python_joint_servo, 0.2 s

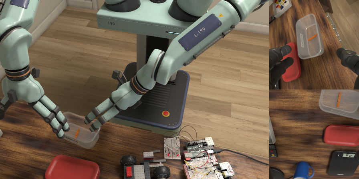R joints -3 60 0 51 -44 71 -98, 826 -213 162, 20 0 -98, 0 100 0, 152, tips 0 -108 166, 15 106 168, -15 106 168. L joints 16 60 36 88 -36 31 -9, 708 -29 114, 20 -61 -76, -87 25 -43, 99, tips 0 62 176, 15 -60 178, -15 -60 178. Torso joints 488. Camera 1178 216 800, -66 -19 -73, -27 96 -1
right.servo_j([-0.057, 1.043, 0.008, 0.890, -0.763, 1.238, -1.709])
right.gripper.move(0.152)
right.move_thumb(0.000, -0.108, 0.166)
right.move_index(0.015, 0.106, 0.168)
right.move_middle(-0.015, 0.106, 0.168)
left.servo_j([0.271, 1.039, 0.622, 1.540, -0.621, 0.545, -0.156])
left.gripper.move(0.099)
left.move_thumb(0.000, 0.062, 0.176)
left.move_index(0.015, -0.060, 0.178)
left.move_middle(-0.015, -0.060, 0.178)
torso.move(0.488)

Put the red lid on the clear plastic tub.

right.servo_j([-0.083, 1.113, 0.008, 0.838, -0.761, 1.170, -1.646])
right.move_index(0.015, 0.107, 0.167)
right.move_middle(-0.015, 0.107, 0.167)
left.servo_j([0.346, 1.052, 0.656, 1.576, -0.544, 0.490, -0.091])
left.gripper.move(0.100)
left.move_index(0.015, -0.061, 0.178)
